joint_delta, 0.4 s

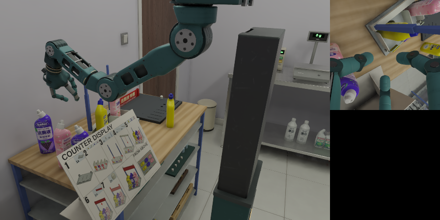R joints -4 50 73 -2 -98 129, 647 -41 315, -1 -53 -85, -68 -62 39, 43, tips 0 -30 152, 25 15 152, -26 15 153. Torso joints 833. Base. Camera -188 693 718, 41 -82 -41, -89 -46 2

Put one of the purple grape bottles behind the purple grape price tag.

R485493506483493511499t500500500i500500500m499500500 B500500500
